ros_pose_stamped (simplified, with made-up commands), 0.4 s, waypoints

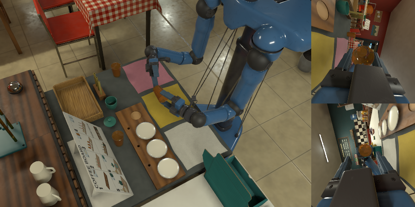R 455 -70 1000, 34 94 0, 0 0 -100, 76. L 476 48 998, 35 -93 -8, 0 -9 100, 61. Base. Camera 949 785 2130, -30 -51 -81, -88 47 3
right_pose: {position: {x: 0.4552, y: -0.0704, z: 1.0004}, orientation: {x: -0.696, y: 0.123, z: -0.125, w: 0.696}}
right_gripper: {position: 0.0758}
left_pose: {position: {x: 0.4756, y: 0.0476, z: 0.9975}, orientation: {x: 0.726, y: 0.119, z: 0.129, w: 0.665}}
left_gripper: {position: 0.0612}
base: {forward: 0.0000, left: 0.0000, turn_left: 0.000}

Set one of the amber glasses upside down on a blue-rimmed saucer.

left_pose: {position: {x: 0.4614, y: 0.0360, z: 1.0002}, orientation: {x: 0.699, y: 0.123, z: 0.125, w: 0.693}}
left_gripper: {position: 0.0563}
base: {forward: -0.0001, left: 0.0000, turn_left: 0.000}
